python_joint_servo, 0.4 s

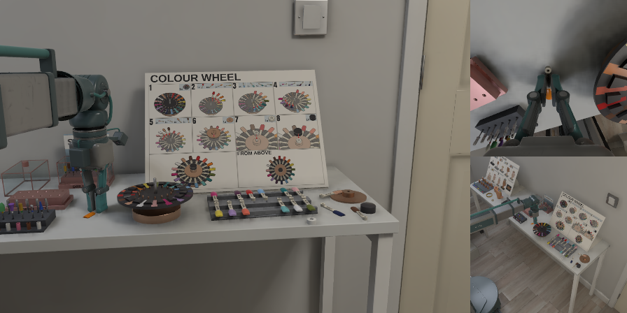R joints 10 87 118 67 0 -87 15, 684 -116 15, 0 0 -100, -42 -91 0, 7. Torso joints 585. Base. Camera -156 -327 323, 96 -9 -25, -9 -100 -1
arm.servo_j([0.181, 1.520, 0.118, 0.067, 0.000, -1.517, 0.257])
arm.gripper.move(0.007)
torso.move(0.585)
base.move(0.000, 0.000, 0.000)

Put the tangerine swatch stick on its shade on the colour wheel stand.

arm.servo_j([0.182, 1.538, 0.118, 0.067, 0.000, -1.534, 0.283])
arm.gripper.move(0.004)
